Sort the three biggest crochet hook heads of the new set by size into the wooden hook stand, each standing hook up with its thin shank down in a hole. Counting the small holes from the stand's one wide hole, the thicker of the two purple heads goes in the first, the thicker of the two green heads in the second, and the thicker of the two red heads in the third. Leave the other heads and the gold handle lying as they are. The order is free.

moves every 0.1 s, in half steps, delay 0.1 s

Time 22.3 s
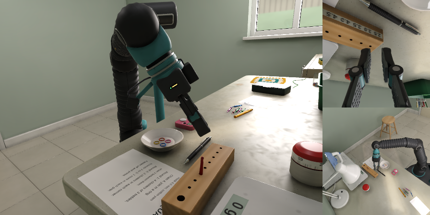C519 R518550350545589501494502600016e464519441

R548504564491420540540
R550504565485420537538
R551504567480420533500
R550502569473420530500
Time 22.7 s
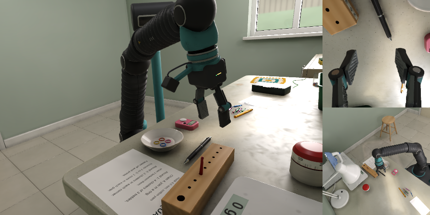C519 R528551364515598510441501580056e474522438

R549504571470422526500
R548504573467422520500
R548504573465422515500
R547502575463422509500
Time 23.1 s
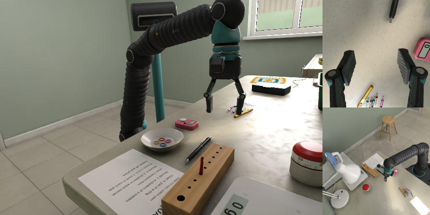C519 R538552378497599490406500535062e478518451

R546504576461424504500
R544504577460424497500
R544506577462422491500
R541506578465422486500
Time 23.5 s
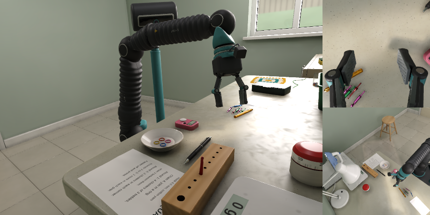C519 R549553396511591460404500472062e463512472

R539508577466424482500
R535512571472432480500
R532520563479440479500
R526528554486454483500
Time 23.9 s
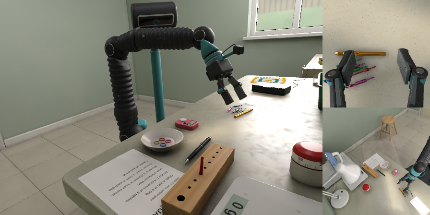C519 R557556411543578455429499429062e447512482

R520532542493466486500
R515526529498476490500
R510518518499486493500
R503508508499494497500
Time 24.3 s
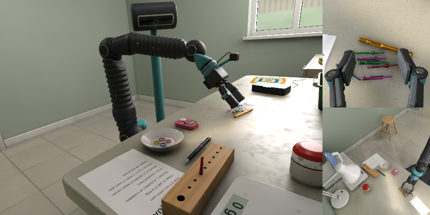C519 R561561418556573461443499418062e443513484

hold
R500500500
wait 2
R502500501501502498496
R503500499
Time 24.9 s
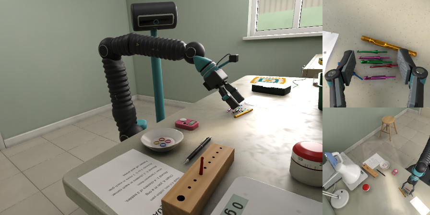C519 R561562419557573461444500417062e442513485

R503502499500502500500
R501506498
R500510500
R500512500
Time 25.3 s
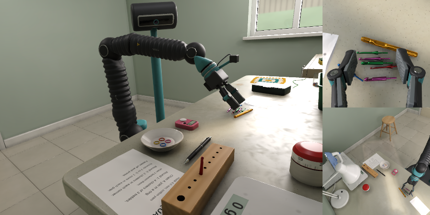C519 R561562418557572461443500418058e442513484

R500514500
R500514500
R500510500
R500506500
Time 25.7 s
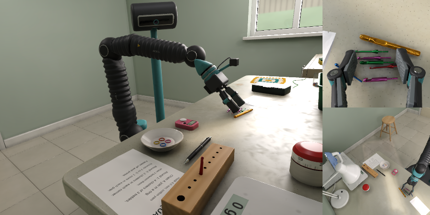C519 R561565418557572461443500418058e443513484

hold
hold
R500500500500500500491
hold
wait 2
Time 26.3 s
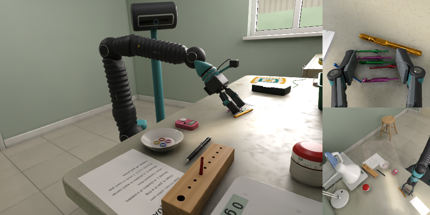C519 R561566418557572461443500418058e443512484

hold
hold
hold
R500494500
R500486500
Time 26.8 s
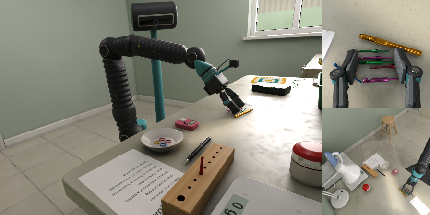C519 R561566418557572461443500418053e443512484

R499480502
R500480500
R498488499
hold
